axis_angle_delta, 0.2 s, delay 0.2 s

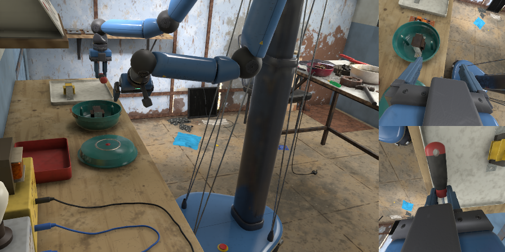R 499 -490 873, 0 0 -100, 100 7 0, 26. L 466 9 947, 0 -71 -71, -100 -1 0, 94. Base. Camera 710 1101 1350, -36 -84 -41, -93 36 8

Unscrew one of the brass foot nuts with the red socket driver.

right position: 0.8 6.9 2.2; rotation: 1.00 0.03 -0.06 9.4; gripper: 0.0
left position: 2.5 -3.6 4.1; rotation: 0.98 -0.18 0.05 0.5; gripper: 6.0
base: 0.0 0.1 0.0
